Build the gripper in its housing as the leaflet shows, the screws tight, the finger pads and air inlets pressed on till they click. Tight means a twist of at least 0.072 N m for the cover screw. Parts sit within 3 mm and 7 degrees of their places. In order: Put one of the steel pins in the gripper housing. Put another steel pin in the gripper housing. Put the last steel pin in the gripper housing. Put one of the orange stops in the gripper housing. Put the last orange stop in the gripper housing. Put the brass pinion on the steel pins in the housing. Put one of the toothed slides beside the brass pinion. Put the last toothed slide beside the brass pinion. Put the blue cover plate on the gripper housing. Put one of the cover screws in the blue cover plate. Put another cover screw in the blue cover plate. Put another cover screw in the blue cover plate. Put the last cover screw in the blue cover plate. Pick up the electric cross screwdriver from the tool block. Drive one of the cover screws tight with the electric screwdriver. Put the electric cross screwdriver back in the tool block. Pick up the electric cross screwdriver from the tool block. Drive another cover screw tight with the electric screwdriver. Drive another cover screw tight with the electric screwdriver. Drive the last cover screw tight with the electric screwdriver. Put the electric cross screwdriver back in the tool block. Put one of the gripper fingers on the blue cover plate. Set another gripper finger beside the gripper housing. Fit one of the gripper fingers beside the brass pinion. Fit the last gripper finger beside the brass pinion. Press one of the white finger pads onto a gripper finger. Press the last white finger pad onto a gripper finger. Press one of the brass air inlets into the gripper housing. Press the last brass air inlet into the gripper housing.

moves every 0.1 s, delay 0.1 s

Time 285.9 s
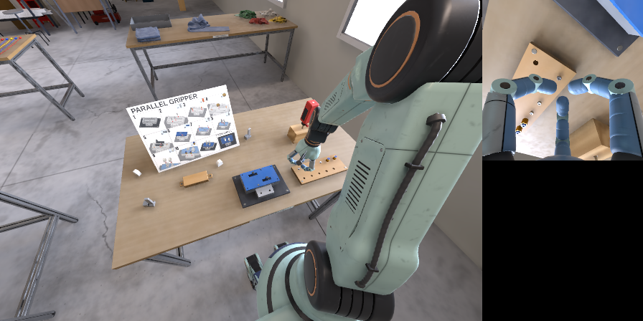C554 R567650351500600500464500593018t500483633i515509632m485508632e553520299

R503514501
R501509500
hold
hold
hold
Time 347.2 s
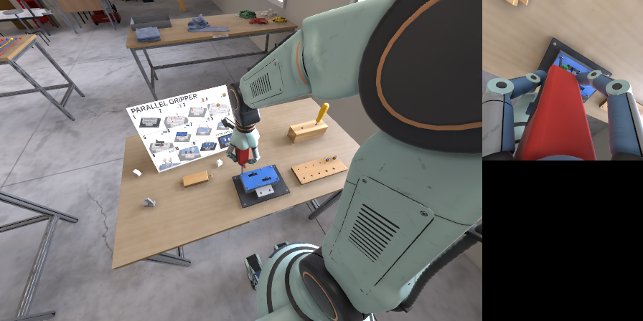C554 R503622341500600499595501531042t500468646i524515645m478514645e536511277

hold
hold
hold
hold
hold
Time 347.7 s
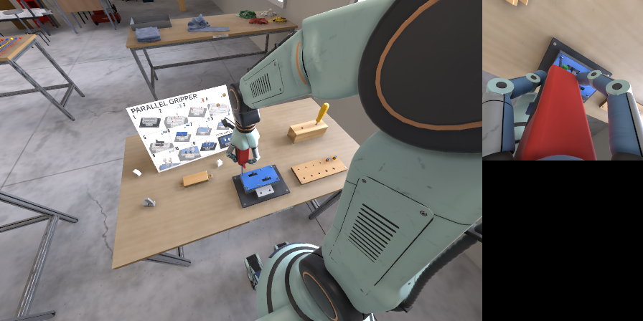C554 R503622341500600499595501531042t500468646i524515645m478514645e536511277

hold
hold
hold
hold
hold
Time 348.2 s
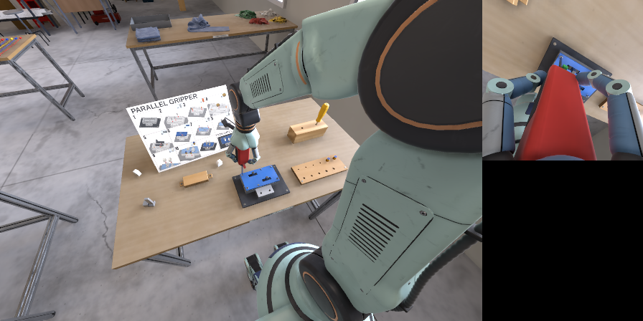C554 R503622341500600499595501532042t500468646i524515645m478514645e536511277

Rt500541477i456473463m541473463
hold
hold
Ri454475462m539471463
Ri452477462m536470465
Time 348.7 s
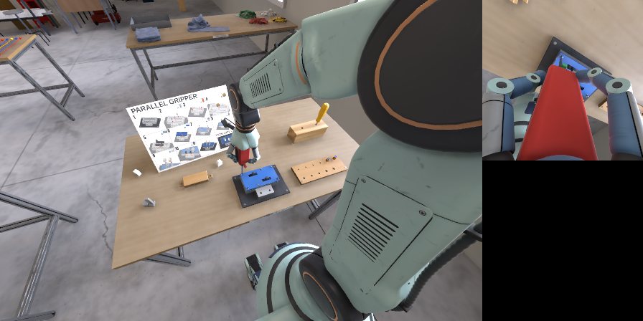C554 R503622341500600499594500533042t500468646i528512646m481516645e536511277

R499502501
R499500501
R499499501501493500500
R499499502501483501500i451478462
R499498501501485501500
R500496500i452475461m538472464
